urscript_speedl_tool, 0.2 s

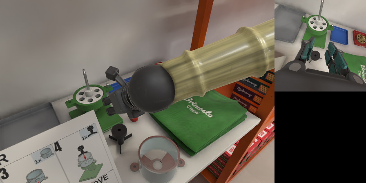R -69 358 391, -40 69 60, 83 1 55, 43. Base. Camera 558, -1 63 78, 100 2 0

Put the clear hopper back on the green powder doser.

speedl(in_tool([-0.201, 0.013, -0.131, -0.24, -0.01, 0.27]), a=5)
rq_move(156)
set_base([0.000, 0.000, 0.00])
